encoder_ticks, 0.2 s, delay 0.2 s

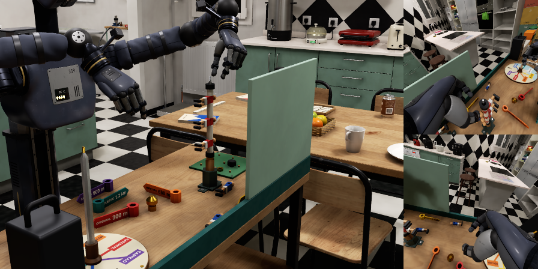R joints 116 50 -99 111 -102 64 -95, 560 -130 293, 7 40 -91, 98 -17 0, 17, tips 15 24 124, 15 70 125, 7 44 74, -10 40 66, -21 39 60. L joints 111 46 -89 79 114 -67 19, 608 167 354, -15 -36 -92, -92 40 -1, 22, tips 15 -21 124, 16 -72 126, 7 -44 74, -10 -41 65, -22 -40 58. Torso joints 657. Base. Camera 1373 -966 600, -56 77 -30, 81 59 0
3366,2615,927,3316,893,2774,973,17,15,24,124,15,70,125,7,44,74,-10,40,66,-21,39,60,3313,2568,1032,2948,3341,1289,2265,22,15,-21,124,16,-72,126,7,-44,74,-10,-41,65,-22,-40,58,657,0,0,2048

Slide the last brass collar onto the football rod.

3366,2615,927,3316,893,2774,973,17,15,24,124,15,69,125,7,43,74,-10,40,66,-21,39,60,3320,2561,1045,2900,3354,1255,2232,22,15,-21,124,16,-72,125,6,-44,74,-10,-40,66,-21,-39,59,657,0,0,2048
